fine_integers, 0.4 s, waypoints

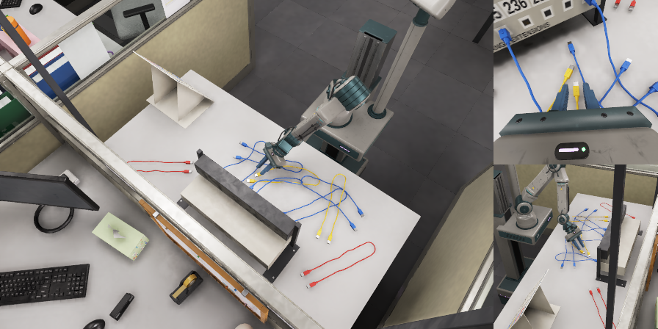R 513 -105 47, 63 -29 -72, -43 -90 -1, 28. Base. Camera 1088 348 1431, -35 -33 -88, -63 77 -4
51325,-10523,4663,27092,-6212,10956,2772,0,0,0

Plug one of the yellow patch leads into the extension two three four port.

51278,-10401,1882,27093,-6212,10944,2772,18,0,-2
